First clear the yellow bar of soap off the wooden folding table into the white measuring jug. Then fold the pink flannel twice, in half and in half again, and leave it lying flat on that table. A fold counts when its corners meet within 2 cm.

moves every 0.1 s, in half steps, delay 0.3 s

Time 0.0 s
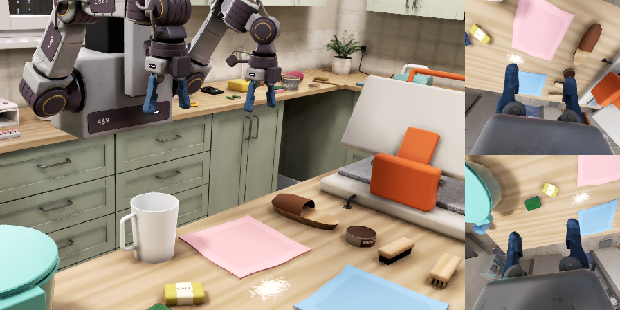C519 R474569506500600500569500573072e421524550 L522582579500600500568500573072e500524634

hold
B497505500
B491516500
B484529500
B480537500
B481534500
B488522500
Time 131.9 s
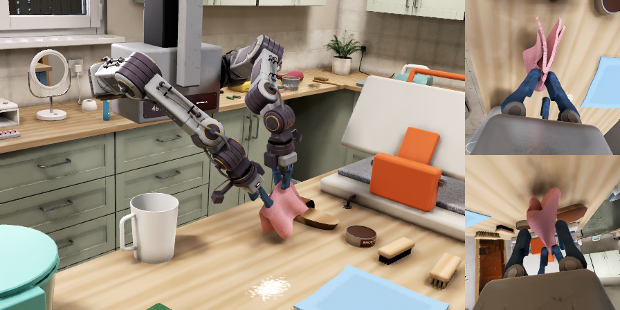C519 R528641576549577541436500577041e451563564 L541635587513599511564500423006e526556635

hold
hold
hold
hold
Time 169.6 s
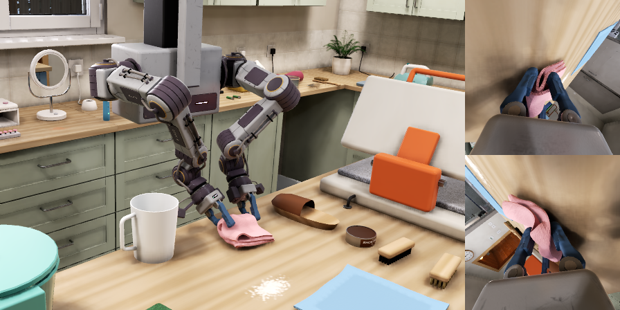C519 R508667588565566462456573552024e467578574 L525668602537568436544427448016e541584638

R503496497 L512496505
R501492498500500500510 L517492509500500500512
R500488500 L518488511
R488484510 L512482513
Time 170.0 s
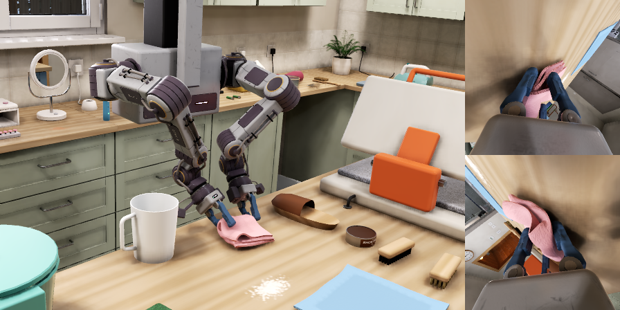C519 R508667587565566462456573552032e467577574 L526668602537568436544427448017e541583638

R476480524 L503474518
R465474536501500502500 L496464522
R461466543503500503500e436588455 L494458523502500501500
R469454530508500506511e427580453 L500450519508498506514e528468523
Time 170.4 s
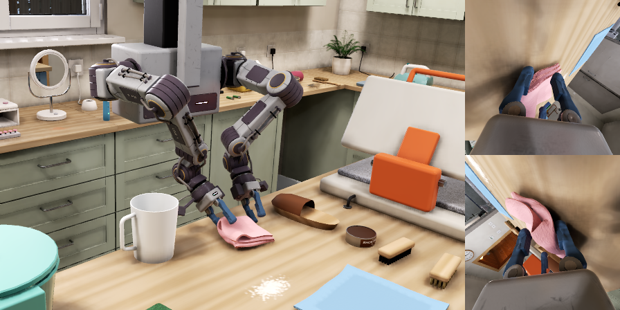C519 R507665588565566463456573552038e467577574 L528666604537568436544427448028e542581639

R482438510517502514500e432528454 L509440510517498516500e544436543
R495426489525502522523e437464459 L518430503528498523529e560410565
R502416480531502526500 L522422495533500527500e560402580
R506412477536500529523 L521416494537502531531
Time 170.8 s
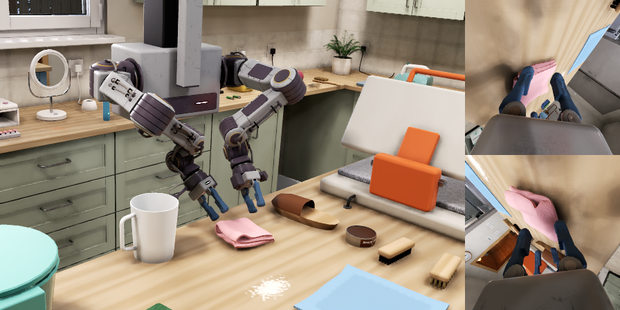C519 R501660594564569465454570554039e458586567 L527659608536570438545429446030e545578641

R508408479538498530500 L519414492537502533500
R507422483533498527500 L517426493530502531500
R505448490 L509452495
L504476499
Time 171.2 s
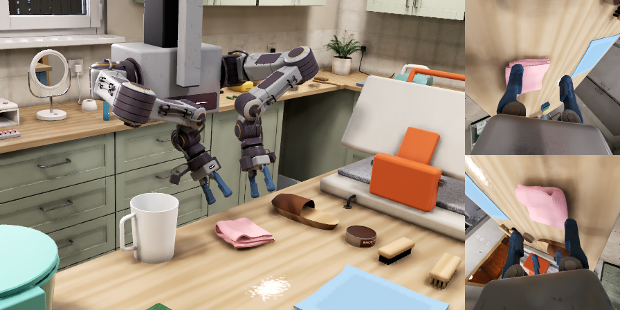C519 R501647591552582477446553565071e449579561 L531647608526584453555447435063e554564652

hold
R500498500 L500498500502500501500
hold
hold
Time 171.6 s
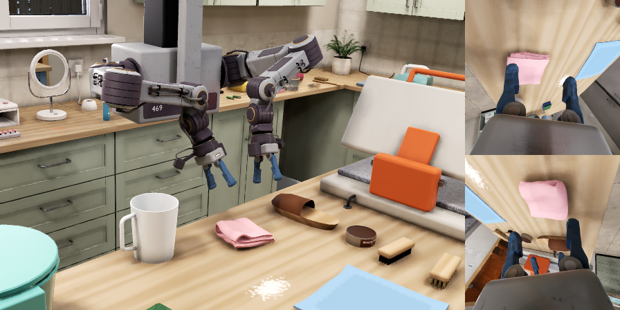C519 R502638590544589487441539570072e442570559 L533639607516591462559460430072e557556661

hold
L506510473491504513500
L512520444485508526500
L520528421477512534500
L522528414474514537500
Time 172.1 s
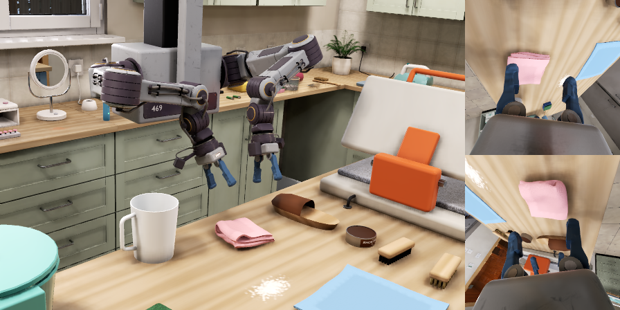C519 R502638590544589487441539570072e442570559 L533639607515591463559461429072e558557661

L523528411472514538500
L523528411470514540500
L523528411470514540500
L523528411470514540500e503580491
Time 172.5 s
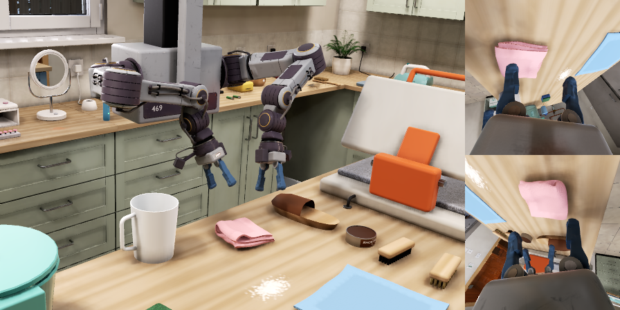C519 R502638590544589487441539570072e442570559 L535644595496588453562465430072e563566665

L523526411470512540500e492580481
L524526413472512538500e482584470
L522530422475512535500
L521534433478510530500
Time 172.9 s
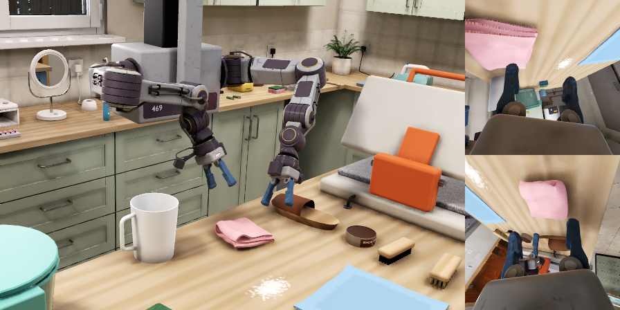C519 R502638590544589487441539570072e442570559 L538648583477579443564468430072e564575665

L518540449484506522500
L516546462488504514500
L513550473
L509552483
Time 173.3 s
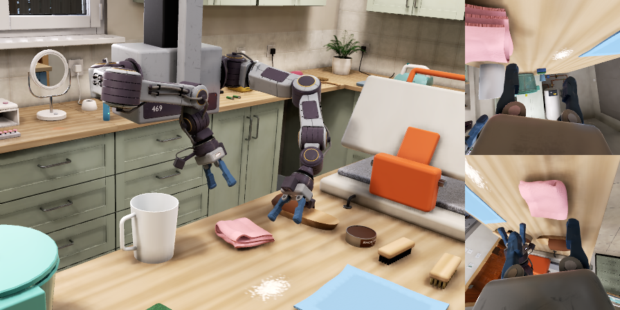C519 R502638590544589487441539570072e442570559 L542653568456562435565472430072e559590657

L505538490
hold
hold
hold
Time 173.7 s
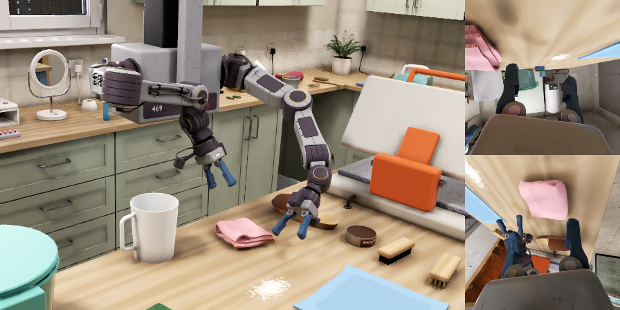C519 R502638590544589487441539570072e442570559 L544660564453558433565472430072e554597653

hold
R514500477508498493500 L507468510508498493500
R530500453517494487500 L511438522516496485500
R545504434523492480500 L513416536523494478500
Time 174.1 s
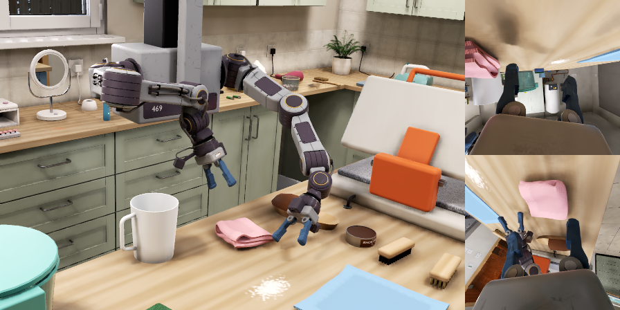C519 R502638590544589487441539570072e442570559 L544663564453558433566472430072e552599652

R555508427526490475500 L510418547525494478500
R562520429527490473500e445558490 L499430559525496478500e537406539
R571530430529490470500e467564495 L493444565523496480500
R576538433529490470500 L484454570523498480500
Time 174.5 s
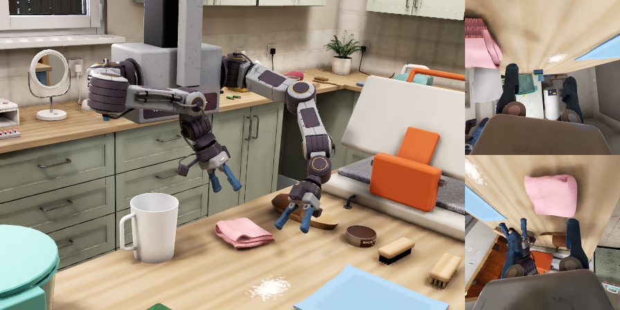C519 R508639582551586499441536572072e432575556 L546652568461568438565473429072e559585656

R578542434531490470500 L481462575524496482500
R579542436529490470500 L479466575522496483500
R577544437529490470500 L479468575522496483500
R570544443525492473500 L481472575519498482500
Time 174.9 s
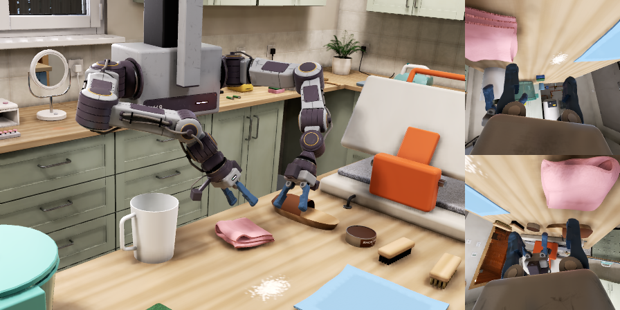C519 R520644571563576515442533575072e429584555 L544644579470579446564475428072e563573663

R560546450522492477500 L483474574520498483500
R547548461517494480500 L485480574518498484500
R535550471512496486500 L487486573519498486500
R523552480508498491500 L488490571517498487500e501474523
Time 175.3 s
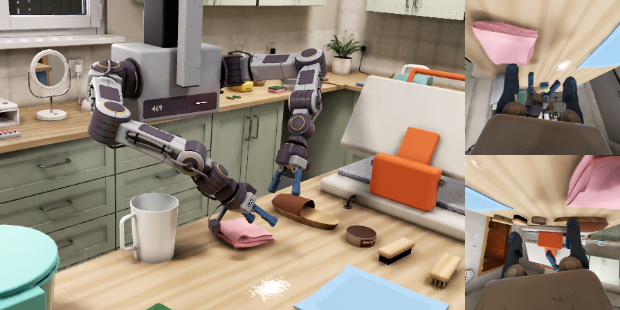C519 R530651563571565528442530576072e435590557 L541640589478586453564476427072e564567667

R514550485505500494500 L489494566515498487500e500478519
R510536491 L491496547512498490500e503488516
L496498526e500492506
R501508498
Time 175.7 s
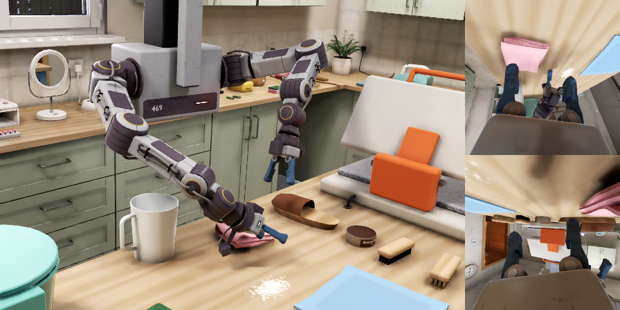C519 R536660558574557535442528577072e446599563 L539637602487592462563478425072e564560672

hold
R500502500
hold
hold
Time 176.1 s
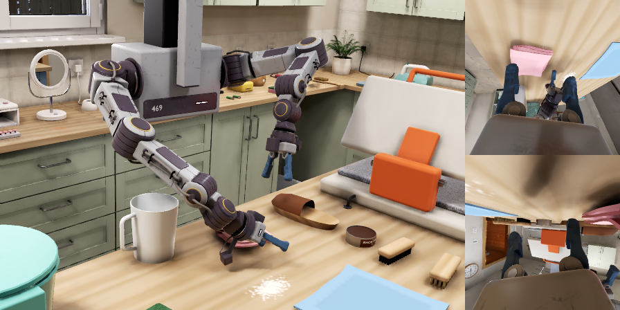C519 R537662557575556535443528577072e448601565 L538637605489593465563479425072e564559673

R504498486494494494500
R508496470486488490500
R512496457480484483500
R514494456478482484500
R511496467484488488500
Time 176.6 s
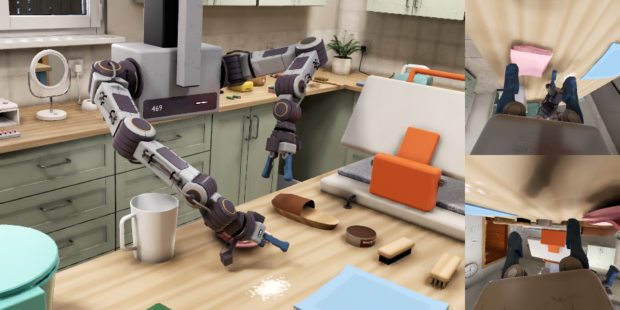C519 R537662556576555535442532575072e449601566 L538637605489593465563479425072e564559673

R505496484489492493500
hold
hold
hold
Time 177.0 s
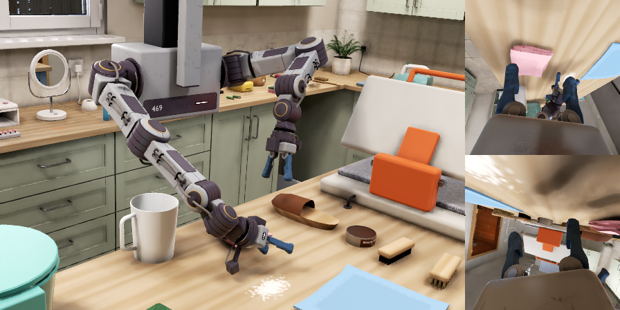C519 R539661550577553536439543567072e457603572 L539637605489593465563479425072e564559673

hold
L498516486505514496500
L496530472512528492500
L492544461517540487500
L493548456517544487500
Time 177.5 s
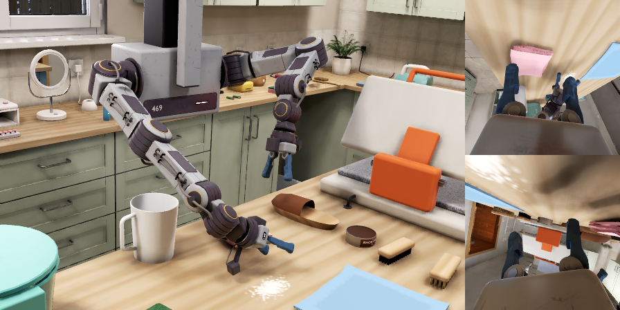C519 R539661550577553536439544566072e457603572 L538637605489593466562479424072e564559672

L493550456518546484500
L495548456518546484500
L495548456518546484500
L495548456516546485500
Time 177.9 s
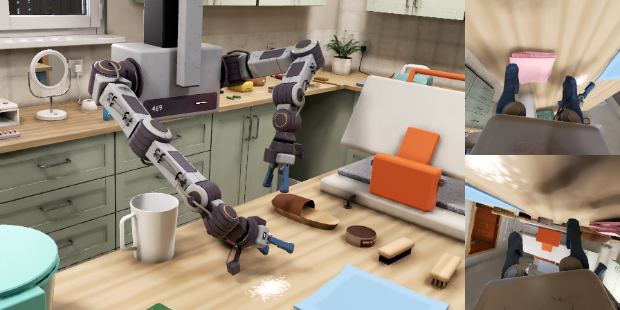C519 R539661550577553536439544566072e457603572 L538645599489597477541484410072e558560659

L495548457517544487500
L494548460517542487500
L495548462515536487500
L494548468511532488500
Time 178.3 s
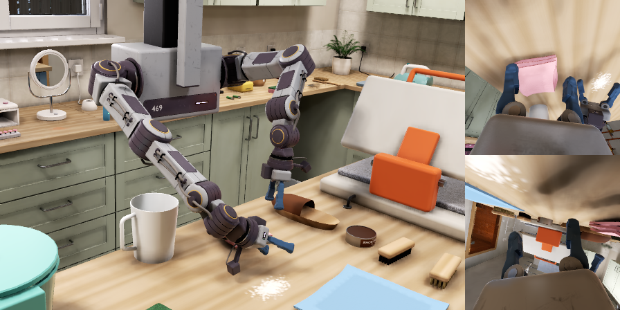C519 R539661550577553536439544566072e457603572 L537652592493599488519490402072e550563648

L494548475508524491500
L495548483506518492500
L497548489
L496548495501506498500
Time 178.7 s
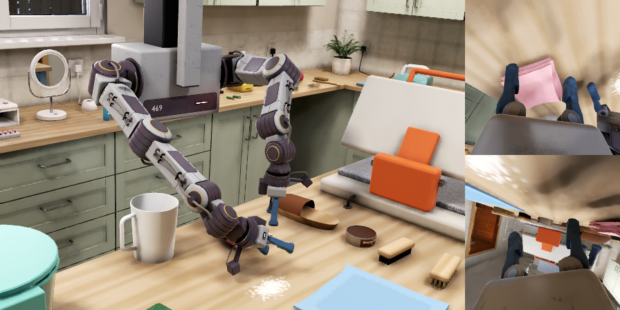C519 R539661550577553536439544566072e457603572 L536661586498600498496498400072e537571636

L498548499
L496546501
L498534501
hold
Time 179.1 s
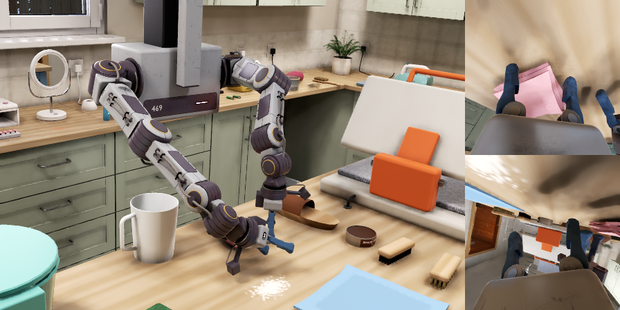C519 R539661550577553536439544566072e457603572 L535668585500600500491500400072e532578633

hold
hold
hold
L496500501
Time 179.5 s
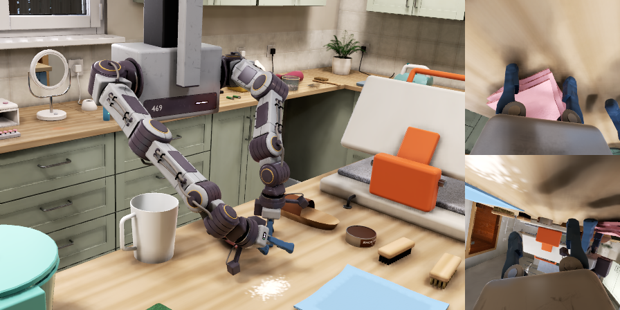C519 R539661550577553536439544566072e457603572 L535673585500600500491500400072e531581633

L492500502
L489500503
L489500503
L487500504
L488500502
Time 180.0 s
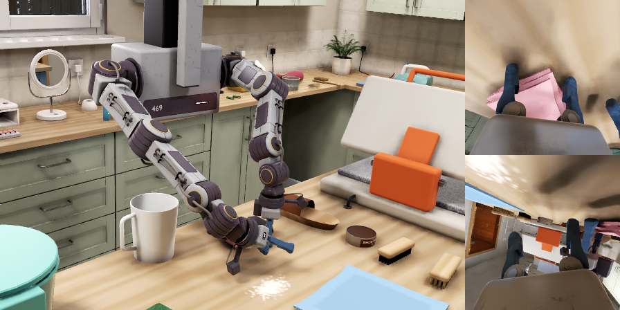C519 R539661550577553536439544566072e457603572 L534673585500600500491500400072e531581633

L486500502
L486500502
L487500504
L489500503e504506501
